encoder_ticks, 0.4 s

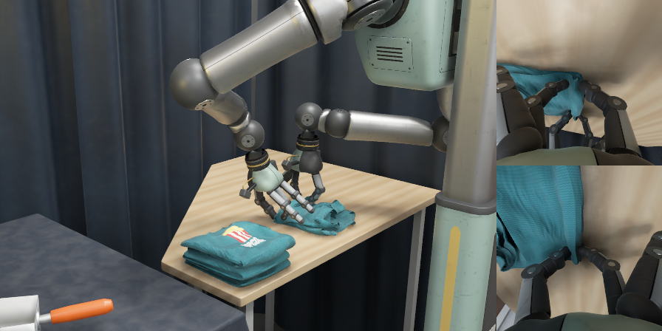R joints -6 4 -30 106 3 -97 27, 382 -63 773, 3 1 -100, 100 2 3, 7, tips 0 -21 144, 23 102 129, 0 4 146, -23 102 130. L joints 55 36 -93 99 -57 -15 -36, 378 67 770, -13 -32 -94, 99 -1 -13, 15, tips 0 9 145, 23 -102 130, 0 -24 146, -23 -102 130. Torso joints 815. Base. Camera -550 1260 1353, 62 -73 -29, -76 -65 1
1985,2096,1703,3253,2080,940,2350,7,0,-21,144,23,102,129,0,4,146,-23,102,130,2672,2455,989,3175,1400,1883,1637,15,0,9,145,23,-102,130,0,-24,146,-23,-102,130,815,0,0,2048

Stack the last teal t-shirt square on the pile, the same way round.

1976,2132,1672,3272,2086,982,2380,0,0,5,132,23,92,138,0,-34,118,-23,93,137,2675,2445,988,3158,1385,1902,1635,11,0,5,144,23,-103,129,0,-24,146,-23,-102,129,815,0,0,2048
